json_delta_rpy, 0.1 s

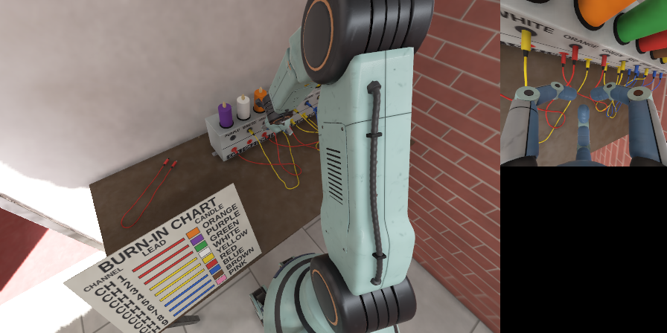R 532 -216 184, 46 -40 -79, -28 -91 30, 24, tips 0 -20 132, 17 10 132, -17 10 132. Base. Head -28 54. Camera 35 176 749, 52 -28 -81, -47 -88 0

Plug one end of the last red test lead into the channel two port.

{"base": {"forward": 0.1, "left": 15.7, "turn_left": 0.0}}
